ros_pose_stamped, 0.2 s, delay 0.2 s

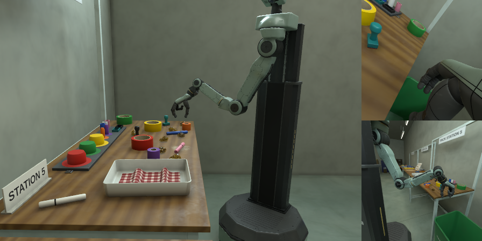R 167 -592 870, 0 -1 -100, 56 -83 1, 55, tips 20 19 148, 31 93 150, 9 93 150, -14 49 79. Base. Camera 1602 582 1246, -76 -62 -22, -63 77 1
pose: {position: {x: 0.1670, y: -0.5919, z: 0.8704}, orientation: {x: 0.957, y: 0.291, z: -0.003, w: 0.006}}
gripper: {position: 0.0546}
thumb: {thumb_x: 0.0197, thumb_y: 0.0193, thumb_z: 0.1483}
index: {index_x: 0.0309, index_y: 0.0927, index_z: 0.1495}
middle: {middle_x: 0.0086, middle_y: 0.0934, middle_z: 0.1499}
ring: {ring_x: -0.0137, ring_y: 0.0486, ring_z: 0.0793}
base: {forward: 0.0000, left: 0.0000, turn_left: 0.000}

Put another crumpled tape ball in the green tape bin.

pose: {position: {x: 0.2279, y: -0.5321, z: 0.9371}, orientation: {x: 0.987, y: 0.162, z: -0.002, w: -0.001}}
gripper: {position: 0.0547}
thumb: {thumb_x: 0.0199, thumb_y: 0.0191, thumb_z: 0.1483}
middle: {middle_x: 0.0086, middle_y: 0.0934, middle_z: 0.1498}
ring: {ring_x: -0.0137, ring_y: 0.0486, ring_z: 0.0794}
